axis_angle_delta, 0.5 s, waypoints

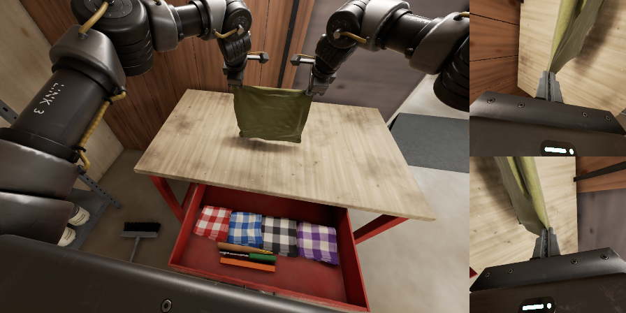R 765 -144 1109, 52 0 -85, 85 1 52, 3. L 760 116 1110, 53 1 -85, -85 0 -53, 2. Base. Camera 126 13 1458, 63 12 -77, 18 -98 0

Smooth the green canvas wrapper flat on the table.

right position: 4.5 0.2 4.9; rotation: 0.01 -1.00 -0.04 8.0; gripper: 0.5
left position: 4.7 0.3 5.1; rotation: -0.03 -1.00 -0.01 7.5; gripper: 0.0
base: 0.0 0.0 0.0
